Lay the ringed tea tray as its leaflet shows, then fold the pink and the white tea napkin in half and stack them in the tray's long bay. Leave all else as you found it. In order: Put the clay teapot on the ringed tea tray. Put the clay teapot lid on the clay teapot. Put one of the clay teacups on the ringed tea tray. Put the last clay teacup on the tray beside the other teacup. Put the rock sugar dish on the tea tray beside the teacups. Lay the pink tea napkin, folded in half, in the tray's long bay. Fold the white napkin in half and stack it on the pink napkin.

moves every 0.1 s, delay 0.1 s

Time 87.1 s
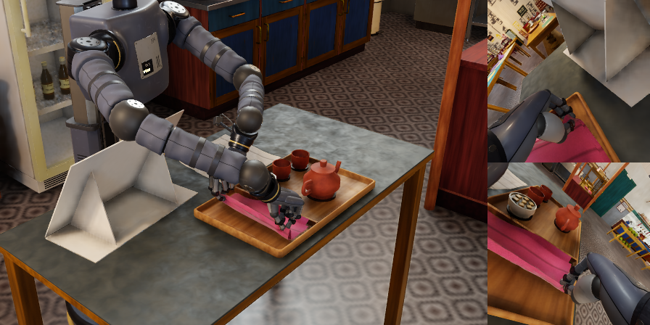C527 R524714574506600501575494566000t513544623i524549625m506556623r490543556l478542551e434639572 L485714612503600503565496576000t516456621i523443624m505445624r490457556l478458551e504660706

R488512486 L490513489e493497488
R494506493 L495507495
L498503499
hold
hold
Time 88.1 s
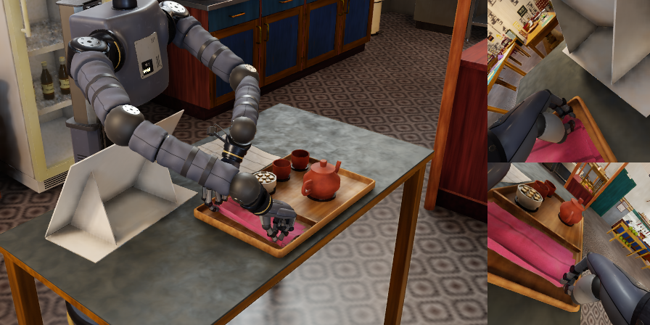C527 R521717571506600501575495566000t514541623i524553625m506559624r490541560l479540555e432640571 L482717609503600503565496576004t515460623i523442625m506442624r490458559l478460555e502659702

Rt501489502i499511500r500499505
Rt500496500i499504499m500501500 Lm500498501r500500502l500500502
Ri499499499r500500502l500500501 Ll500500501
R499500500t500501500r500500501 L500499500r500500502
R497497497 L496497496r500500502
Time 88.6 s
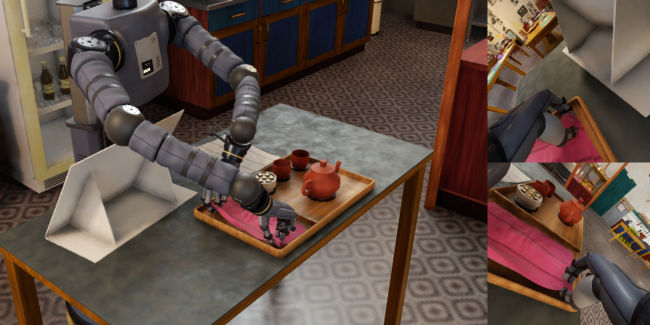C527 R521717571506600501575495566015t515532624i524562625m507562625r490540566l479539559e432640571 L482717609503600503565496576016t515469625i524438625m506438626r490459564l478461559e502659702

R495493494t500495500i500505500m500505500 L492493491t500504500i500496501m500496500
R494489493m500506500 L489489487t500505500i500494501m500495500r500501501
R493487493t500495500 L488487486r500501501
R494486493 L489487488
R495487494 L492488490
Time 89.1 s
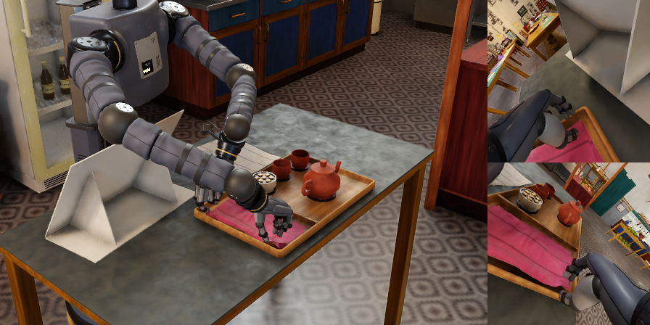C527 R518712567506600501575494566025t515527624i524567625m507567625r490540566l479539559e429638569 L477712603503600503565496576026t514473625i524433626m506433626r490460566l478461559e499657697

R497492496 L495492494
hold
hold
hold
R500494501 L500493501
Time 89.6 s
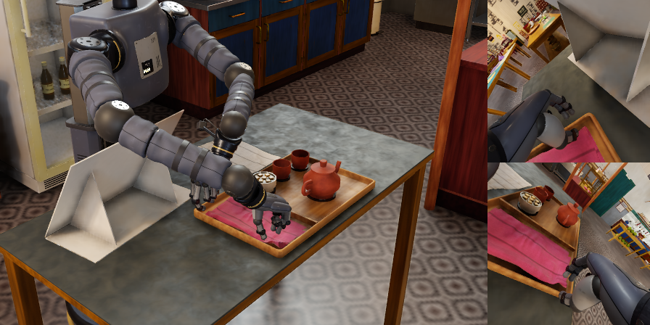C527 R517710566506600501575495566026t515526624i524567625m507568625r490540566l479539559e428637568 L476710601503600503565496576026t514473625i524432626m506433626r490460566l478461559e498656695

R500487501e498490497 L500486500e507486501
R500478500e496486496 L500478500e510478499
R500474500e494486497 L500474501
R500477500e494488498 L500477501
R500484500e496491499 L500484500
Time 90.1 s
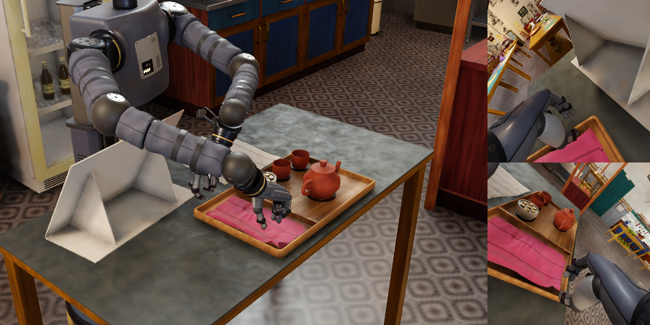C527 R517699566506600501575494566026t515526624i524567625m507568625r490540566l479539559e426631567 L476699602503600502565496576026t514473625i524432626m506433626r490460566l478461559e502647695

R500493501 L500493500
R500498500
L500500500
hold
R500499500e499499500 Le500501500
R500494500e499494500 L500494501
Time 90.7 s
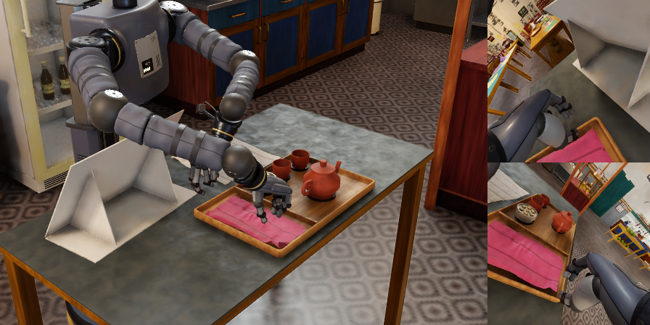C527 R517697566506600501575495566026t515526624i524567625m507568625r490540566l479539559e425629567 L476697601503600503565496576026t514473625i524432626m506433626r490460566l478461559e502646695

R500486501e499487500 L500486500e501487500
R500479501e499481500 L500479500e500480499
R499478501e500478500 L499478501e499479500
R499481500e500479500 L499480501e499480500
R500487500e500486500 L500487500e500485501
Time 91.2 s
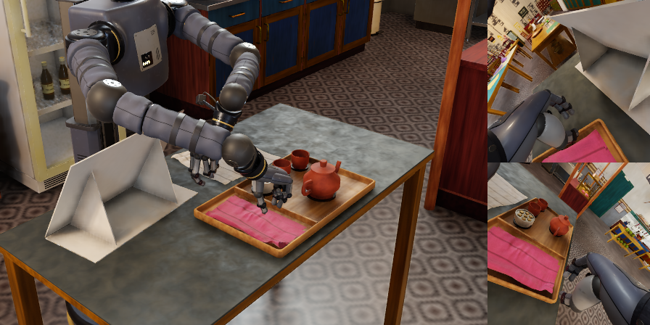C527 R517688566506600501575495566026t515526624i524567625m507568625r490540566l479539559e425620567 L475688602503600503565496576026t514473625i524432626m506433626r490460566l478461559e502637695

Re500494500 Le500494499
hold
hold
hold
hold
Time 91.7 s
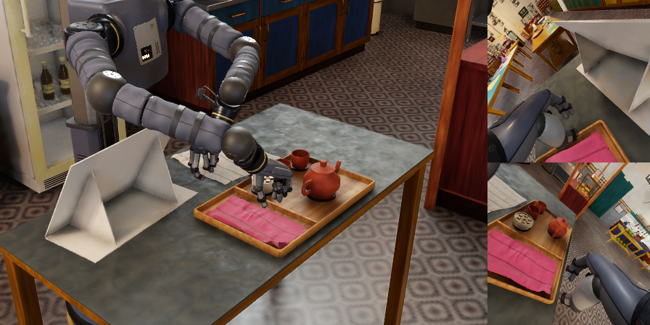C527 R517686566506600501575494566026t515526624i524567625m507568625r490540566l479539559e425618567 L476686601503600503565496576026t514473625i524432626m506433626r490460566l478461559e502635695

R499500510t500493500i500507500m500506500 L500501510t501505500i500495500m500495500
R498500521t500485500i500515500m500515500 L500504521t501514500i500487500m500486500
R497500535t500479500i500521500m500521500 L501507535500501500500t500522500i500479500m500479500
R495499547499499501500 L502509546500502500500
R494499553e498487498 L502510553i500490499m500490499
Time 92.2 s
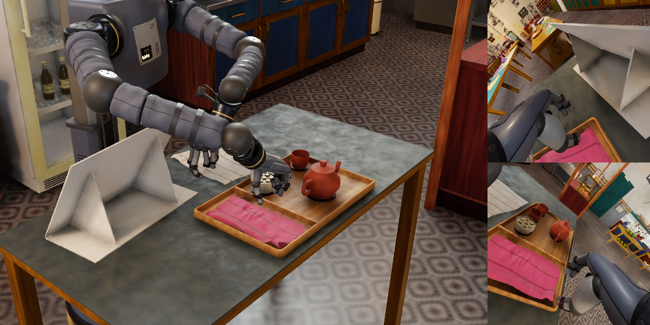C527 R516687577506600501575495566059t515510625i524584625m507584625r490540566l479539559e422616565 L476688612503600502566496575058t515489625i524416626m506417626r490460566l478461559e510638707

R494500555500499501500 L501511555500502501500
R494502555500499501500 L500511555e517506550
R494504554 L500511554500502501500e513505550
R495505553500500501500 L499511553e509505550
R495506554500500501500 L498511554e506504550
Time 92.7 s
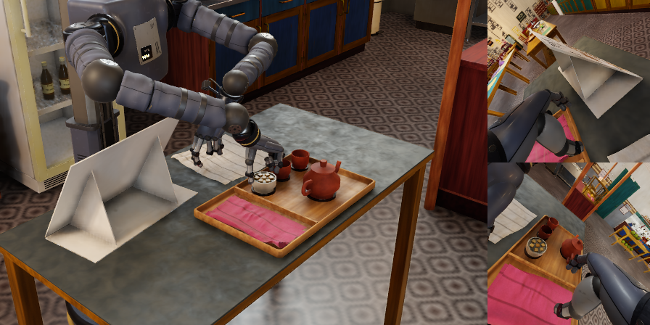C527 R513688606504600500574497567070t515504624i524589625m507589625r490540566l479539559e427609567 L476694641502600501568498573071t515496625i524411625m506411625r490460566l478461559e518642735

R495509554500499501500 L497511555500502501500e503503551
R495510553500499501500e527497514 L497510554
R496512552e525504513 L496510554
R497514551500500501500 L495510554500502500500
R497516551 L494510554
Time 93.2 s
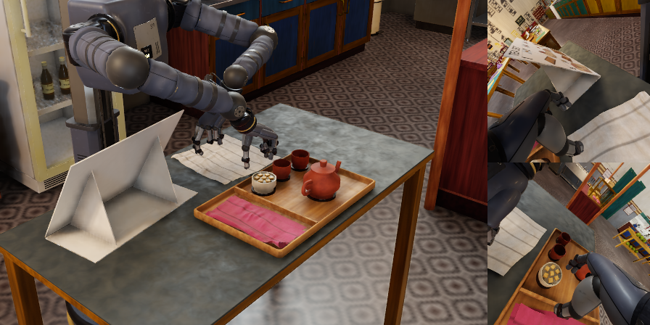C527 R511693635502600500573499568070t515504624i524589625m507589625r490540566l479539559e441607575 L475700671502600500570499572071t515496625i524411625m506411625r490460566l478461559e517643763

R497518551 L494510554500502501500
R497518551501500500500 L493510554
R497518550501499501500 L493510553501501501500
R497518548 L493509550
R497517544 L493508547500502500500
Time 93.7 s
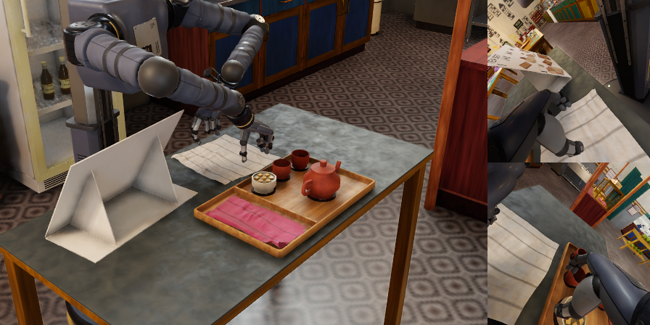C527 R509703662500600500572500569070t515504624i524589625m507589625r490540566l479539559e455620586 L471705700501600500571499570071t515496625i524411625m506411625r490460566l478461559e507638792

R498512534 L495507537
R499508523 L497505524
R499504510e506503508 L498502511501500501500
R500501502e502499502
hold
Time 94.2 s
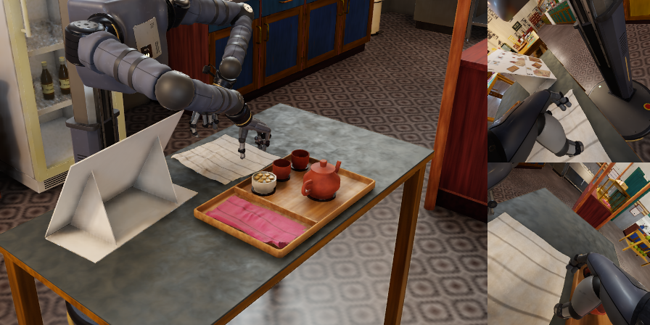C527 R509708676500600500573500569070t515504624i524589625m507589625r490540566l479539559e460626593 L469708714500600500573500569071t515496625i524411625m506411625r490460566l478461559e500634802

hold
R500506500 L500506500
R499514500 L500514499
R499521499 L500521498
R499524499 L500524498
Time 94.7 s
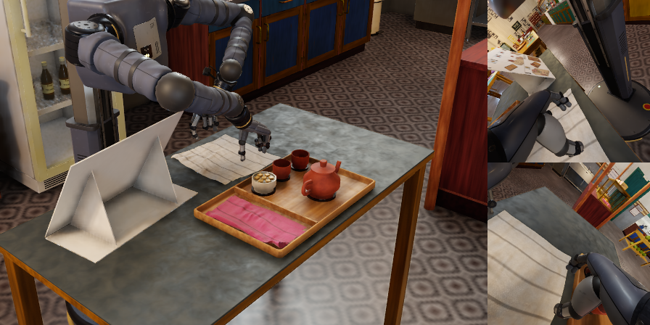C527 R509712676500600500573500569070t515504624i524589625m507589625r490540566l479539559e459631593 L469712714500600500573500569071t515496625i524411625m506411625r490460566l478461559e500637801

R500522499 L500522498e504507494
R500517500 L500517500
R500512500 L501512500
R499509500 L499508500
L499504500
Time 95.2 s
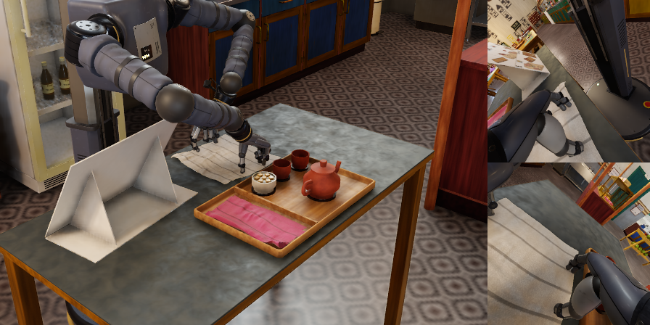C527 R509721676500600500572499569070t515504624i524589625m507589625r490540566l479539559e459637595 L470722713500600500572500569071t515496625i524411625m506411625r490460566l478461559e501640798

R499504499
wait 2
Rm500501501 Lt501499500m500498501
Rt501505500i500495500m500496501 L501502500t501496500i500505500m500504501
Rt500506500i500494500m500495500 Lm500505501
Lt500495500i500506500
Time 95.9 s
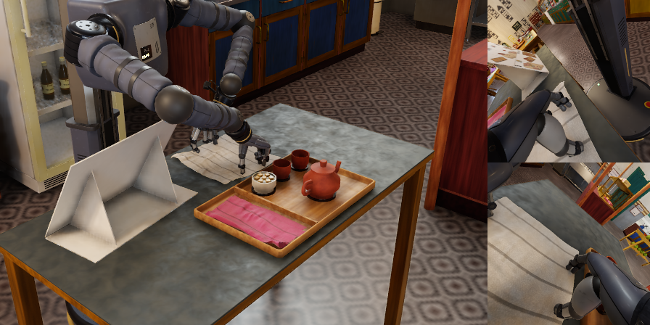C527 R509721676501600500572499569068t515504624i524587625m506588625r490540566l479539559e459637595 L469722713500600500572500569068t515495624i524413625m506413625r490460566l478461559e501640798

Rt500506500i500495500m500495500 Lt500495500i500506500m500505500
Ri500495500m500500501 Li500505500m500505500
Ri500495500 Lt500496500i500505500
Rt500501500i500495500 Lt500495500i500505500m500501500
Ri500495500 Li500505500
